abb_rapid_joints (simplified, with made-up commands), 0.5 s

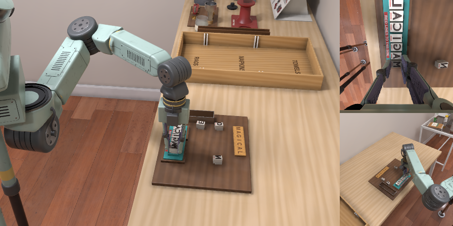R joints -62 109 79 123 68 89 -129, 611 -20 61, 0 0 -100, 92 -39 0, 25. Torso joints 619. Base. Camera 332 -954 852, 22 79 -57, 96 -27 0
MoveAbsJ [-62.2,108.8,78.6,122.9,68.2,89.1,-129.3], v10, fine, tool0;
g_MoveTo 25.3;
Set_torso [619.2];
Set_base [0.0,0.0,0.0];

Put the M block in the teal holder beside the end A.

MoveAbsJ [-62.2,108.6,79.3,123.3,68.9,88.4,-130.0], v20, fine, tool0;
g_MoveTo 51.5;
